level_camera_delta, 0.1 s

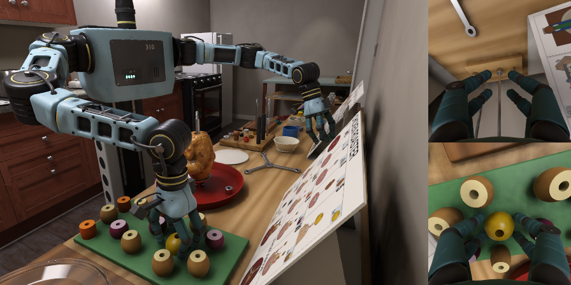R -83 369 421, 0 100 0, -76 0 65, 46, tips 19 -32 131, 19 31 131, -19 32 131, -19 -31 131. L 363 275 794, 28 91 -29, 72 1 70, 25, tips 18 21 131, 19 -21 131, -19 -21 131, -19 21 131. Base. Camera 1197, -1 34 94, 100 2 0

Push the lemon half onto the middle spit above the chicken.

R500500500500500500493t500505500i500495500m500495500r500505500 L500500500500500500501t500500500i500500500m500500500r500500500 B500500500
